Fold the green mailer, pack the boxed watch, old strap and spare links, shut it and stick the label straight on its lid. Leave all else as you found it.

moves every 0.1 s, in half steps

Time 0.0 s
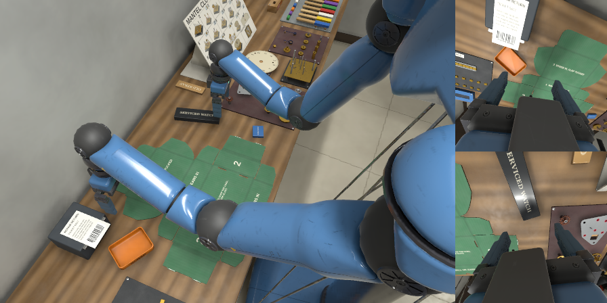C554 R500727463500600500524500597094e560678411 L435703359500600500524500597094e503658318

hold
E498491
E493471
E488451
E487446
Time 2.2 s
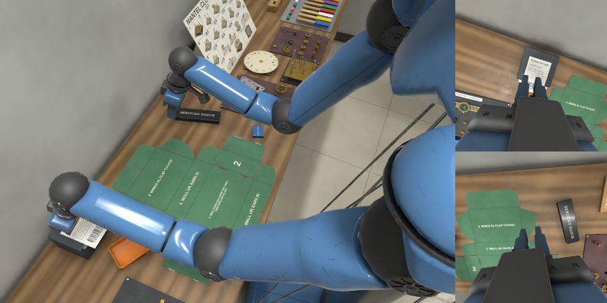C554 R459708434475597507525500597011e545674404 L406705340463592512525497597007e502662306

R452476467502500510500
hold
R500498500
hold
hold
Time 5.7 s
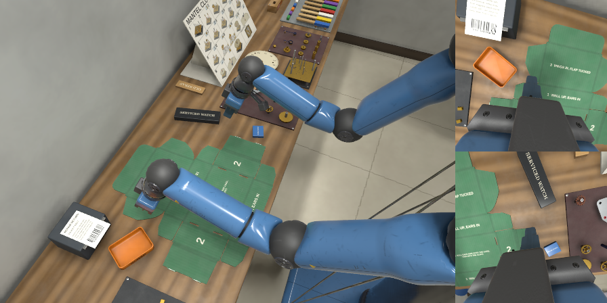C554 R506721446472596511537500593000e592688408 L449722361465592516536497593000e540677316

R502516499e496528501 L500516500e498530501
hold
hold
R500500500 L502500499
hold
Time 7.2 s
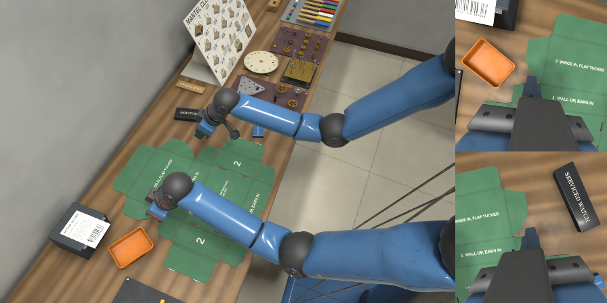C554 R481732432460590516537500593000e582687403 L452732361459590516537500593000e546686314

hold
hold
hold
R494520496 L494520496
R489542494 L490540491
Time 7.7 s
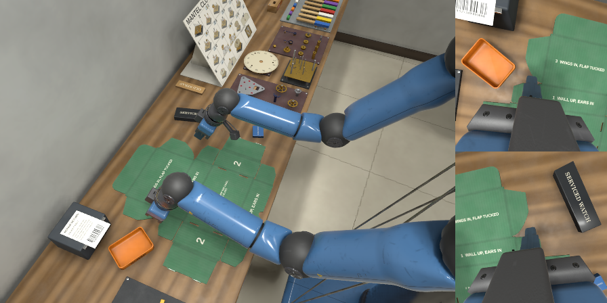C554 R480734432460590516537500593000e581687403 L452734361459590516537500593000e546686314

R488548492501500502500 L488548490
R489546489 L488546492
R495540493 L496538495
R505530496 L507530495
R528516489 L530516489
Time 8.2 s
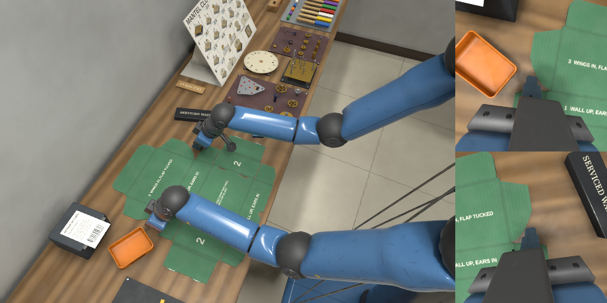C554 R478746430459590516537500593000e580686402 L450746359459590516537500593000e545686313

R550504481 L550504481
R565502475 L561502475
R567504474 L563502474
R563504474 L564502476
R561504475 L562502476
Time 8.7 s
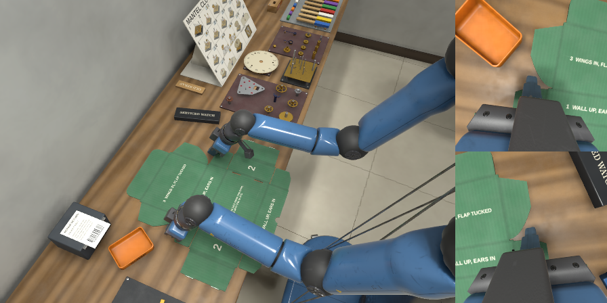C554 R493746424458589517537500593000e596695398 L465746353459590517537500593000e560695306

R562504476 L560502477
R560504477 L558500478
R549504481 L547500482
R536504486 L532500488
R521504492 L515502494
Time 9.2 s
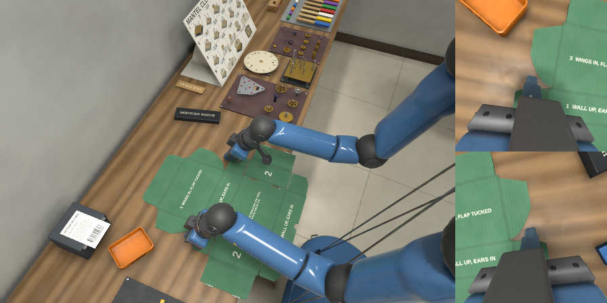C554 R506746419458589517537500593000e610700394 L478746347459590516537500593000e573700300

L504502499
hold
hold
R497484499 L490478497
R499466496500498500540 L483460494502498499540
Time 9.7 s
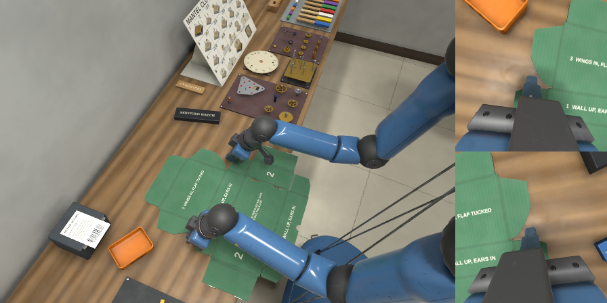C554 R507746419459590517537500593000e610700394 L479746347459590516537500593000e572700300

R517468476501496504540 L481464490514502492540
R542486452502494506540 L487480482525506486540
R552494440501494508540 L487484477528508485540
R553494437502496510540 L490482478530508484540
R552494440504496509540 L488484479530508484540
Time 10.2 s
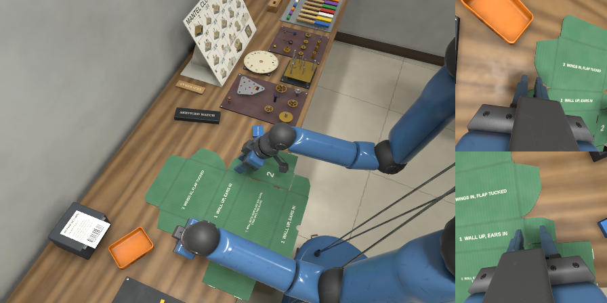C554 R517740406453587516533500594043e624702391 L474737342471588537540476588025e566698297

R550494440504494509540 L488486481530506484540
R551496442502494510536 L492486490530504484540
R551496442502494510500 L497490499528502483540
R552494440504494509500 L500490504528500483500
R552494440503494507500 L501490508530498482500
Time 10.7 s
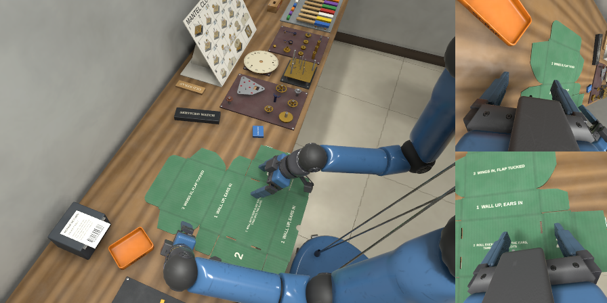C554 R532738390444581516528500596094e643701392 L472734340486577562536446576094e559696294

R550496440501494508500 L500492511529498480500
R551496442501494508500 L500492511529498480500
R551502442503496507500 L499492509530496482500
R549512443502496506500 L499490509530496482500
R548526445499496503500 L501490508529498480500
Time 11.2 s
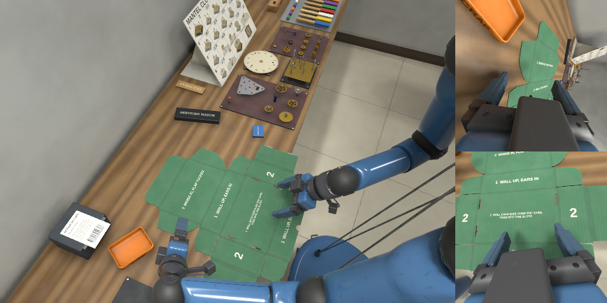C554 R546739373437576515523499597094e653699403 L472732343496558582522421557094e554694291

R543536451496498500500 L498490507527498481500
R527534470497498497500 L498488507528498483500
R509526490 L498488507530498482500
R500522500 L498490507530498482500
R500520500 L500492511528498483500
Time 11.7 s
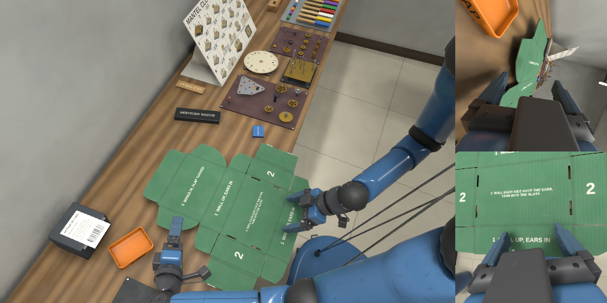C554 R552746366438577513522501598094e652698407 L472729345503535593507407535094e548691290

R500512500 L501500530515498490500
L505510552505500496500
L505514562
L505514562
L505510562
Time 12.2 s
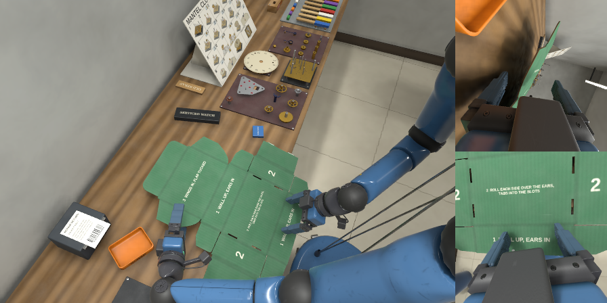C554 R552748366438577513522501598094e652698407 L473731358504525597501403525094e545689294

R500498500 L505508558
R500478500 L503504535
R494460502501502502500
R470466511504508509500
R442480522506514517500
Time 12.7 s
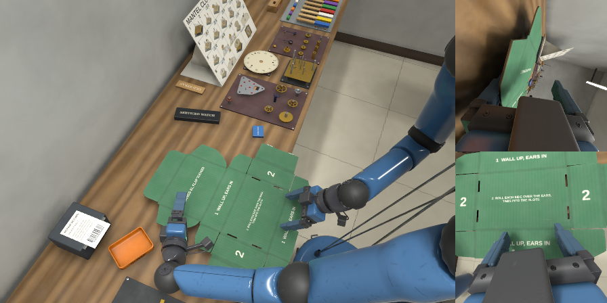C554 R551743367437576515524501597094e651699406 L473732367504525597501403525094e544688298

R432486528508516521500 L500500500
R432488528507516523500
R437494520507512523500
R445504512509506522500 L500498500
R466522507506502515500
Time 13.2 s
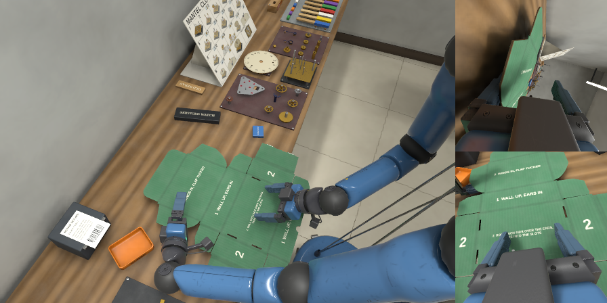C554 R533740373426561528536500593094e644701398 L473732367504525597501403525094e544689298

R486538503502500506500
R496528501
R503518501
hold
hold
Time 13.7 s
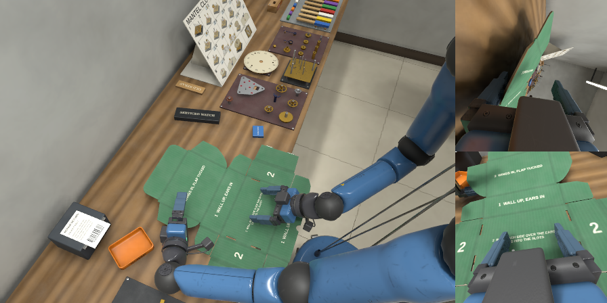C554 R529744374422556530536500593094e642701398 L473732367504525597501403525094e544688298

L500498500499500503500
L508486499501508513500
L516474498504516522500
L519466493509518524500
L522464490512520525500
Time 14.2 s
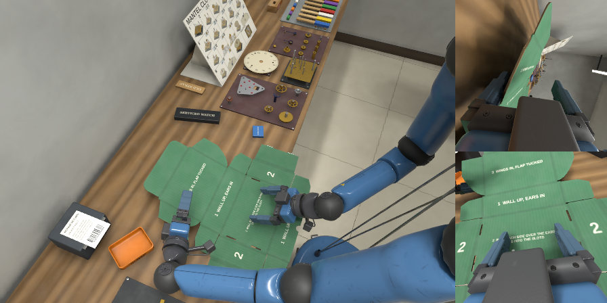C554 R529744374422555530536500593094e642701398 L477727366510522597517404521094e546689297

L525464486512520525500
L530464484511520524500
L539468483512518525500
L548474480511514528500
L553482477509512529500
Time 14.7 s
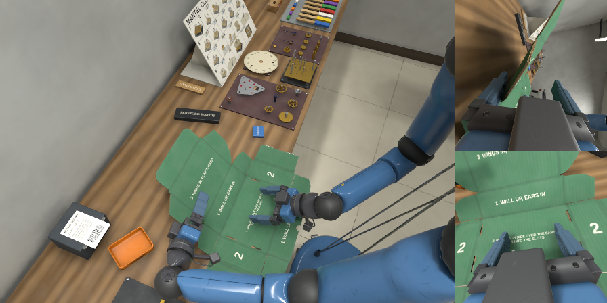C554 R529744374422555530536500593094e642701398 L485719362521516597541409506094e552693295

L556490479510510531500
L558494478510508531500
L558498478511506530500
L554500479511504530500
L552500480511502530500
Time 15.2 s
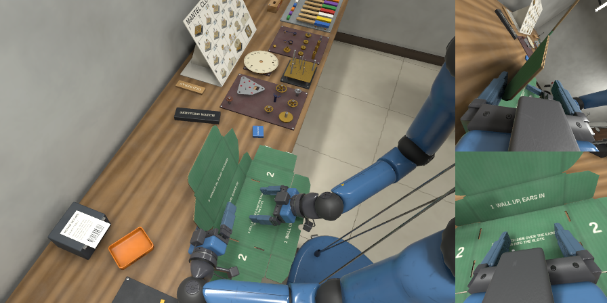C554 R529744374422555530536500593094e642701398 L502716354523514596570428494094e567699292

L550502481510502531500
L550506479507502529500
L550512479505502530500
L548516480504502533500
L546522480501504532500
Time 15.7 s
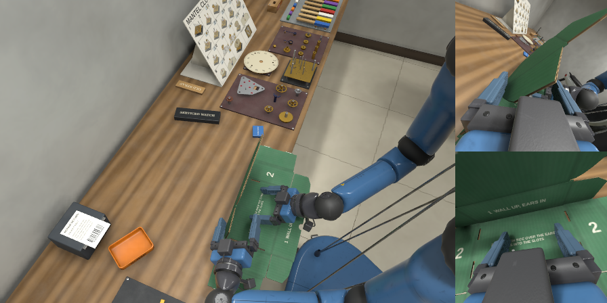C554 R529744374422555530536500593094e642701398 L516718349520514597588455488094e583702290

L543528479499506530500
L542532480497506531500
L532530483497504527500
L502504499497500503500
L472478515497494475500
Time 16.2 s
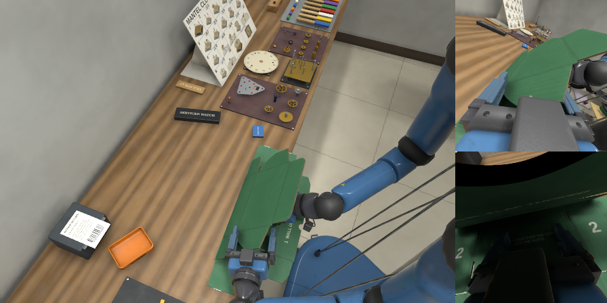C554 R529744374422555530536500593094e642701398 L524723345519519596596475486094e592702290

L455468522499492464500
L453468522498492462500
L452476525495492464500
L451484527489492466500
L448490526485490467500
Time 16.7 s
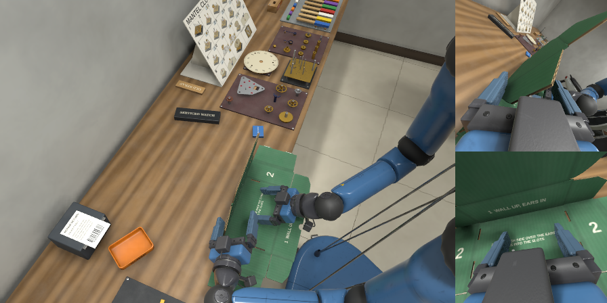C554 R529744374422555530536500593094e642701398 L512716351518518597582444495094e581702290

L450492526484490470500
L451498523482488470500
L451504519480488471500
L454500503479488474500
L456494485476488477460
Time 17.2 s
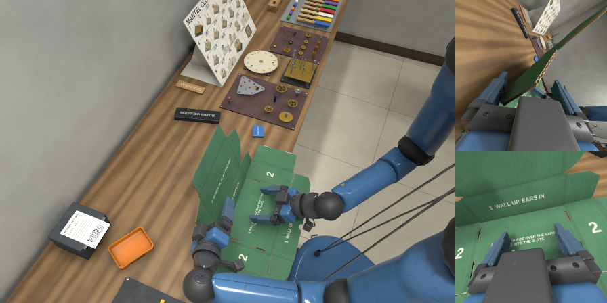C554 R529744374422555530536500593094e642701398 L499716356515529595565425513094e569699292

L460484462475486480460
R503518503497500493500 L464476445476488483460
R501520504493502481500 L466482434477490485500
R500522504488502468500 L467496431478490483500
R500524504486500463500 L466522438478492476460
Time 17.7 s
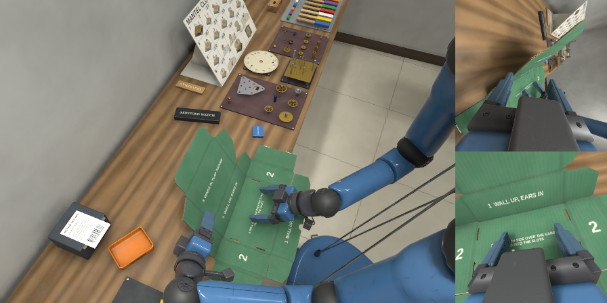C554 R529744374427562529537500593094e640702396 L490711342511547588548420537073e561697290

R500526504485500461500 L463546448479492474460
R501528504485500461500 L460562462478492481460
R501528504486500463500 L458564475474494488464
R501528504486502463500 L474540488483496494500
R501528504486502463500 L490514497
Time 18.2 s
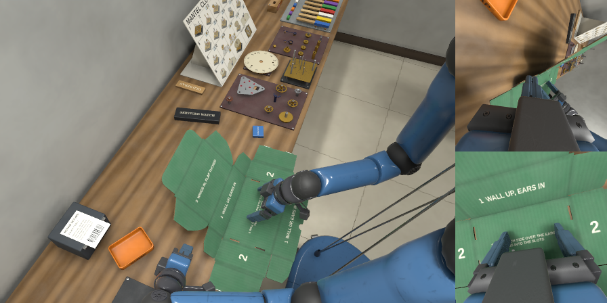C554 R528745374451585519536500593094e630702390 L480724331515562577531423556000e551692288

R501528504486502463500
R501526504486502464500
R503524503491502478500
hold
hold
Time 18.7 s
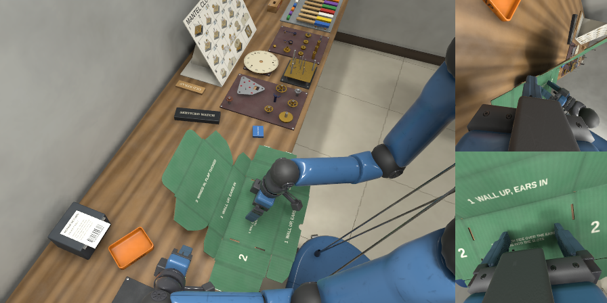C554 R528746374475596510536500593094e619702388 L479725331514563577530424557000e551692288

hold
hold
hold
L495502504
hold
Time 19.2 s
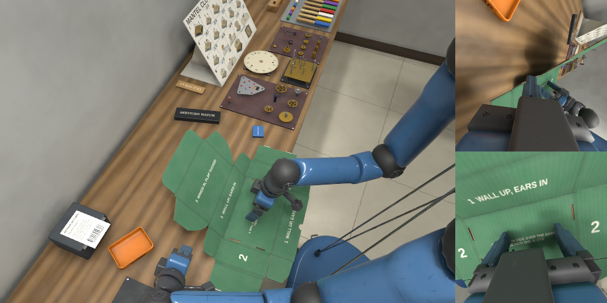C554 R528746374475596510536500593094e619702388 L479725331514563577530424557000e550692288

hold
L498502501
hold
L503500503498500501500
R503516503 L534494511488496507500
R503512503 L565486518477494513500
L581480522473492514500
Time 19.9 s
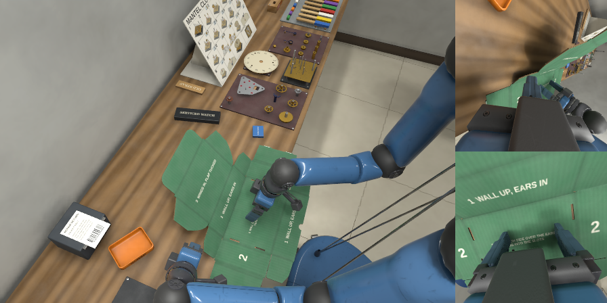C554 R528746374475596510536500593094e619702388 L487723333509570571532431565000e560697290

L583480522473492513500
L581480522473494513500
L581480522473494514500
L581480521473492514500
L576484520475492514500
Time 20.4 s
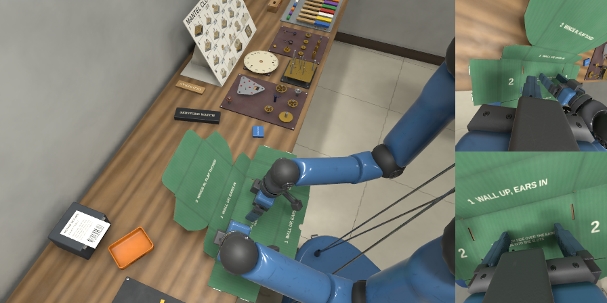C554 R528746374475596510537500593094e619702388 L510718338493587549534456583000e584702292

L560510522482496509500
L540540527489498504500
L522566530
L511582530
L510590531500500500500
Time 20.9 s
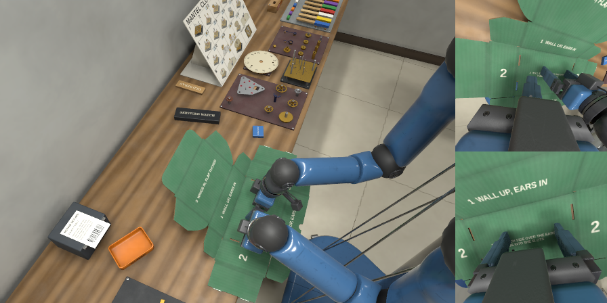C554 R528746374475596510537500593094e619702388 L521730346487591540534466588000e596702288

L509586529
L505572519
L500552511
R500512504500506500500 L492528507500504500500
R496512506500510500500 L484510508500510500500
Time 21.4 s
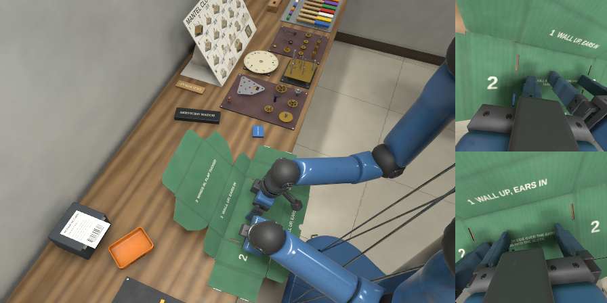C554 R528746374475596510537500593094e619701388 L522746350487591540535466588000e598702286

R491512505499512498500 L476508509500510500500
R490512506499510498500 L474510510500510500500
R493512505499506498500 L481510507
R496512501 L489504504
R498516501 L493484503
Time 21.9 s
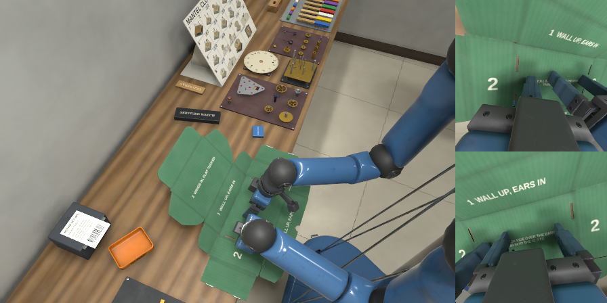C554 R527746375476596512544500590094e617701387 L519746351491591541541466585000e593702289

R498522501 L493458503
L496426501
L496404501
L496396501
L492404497501500497500
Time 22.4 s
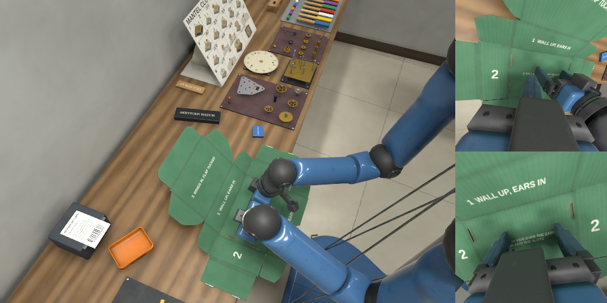C554 R527746375476596512544500590094e617701387 L519724352490591541541466585000e589702292

L470446473512502491500
L446490448520502486500
L437508436524502484500
L435510437524502484500
L431512449524502484500
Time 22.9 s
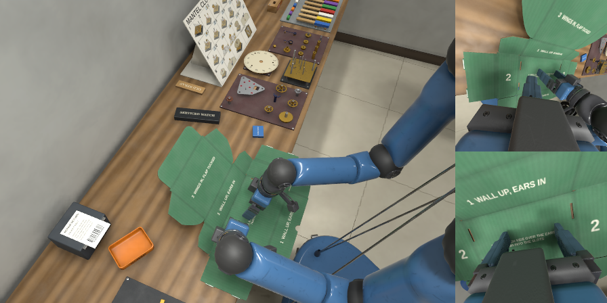C554 R527746375476596512544500590094e617701387 L508718340499584555538450577000e578701292

L426516464523502487500
L419522478521502488500
L411524487521502488500
L411524491522504490500
L417522491520504490500
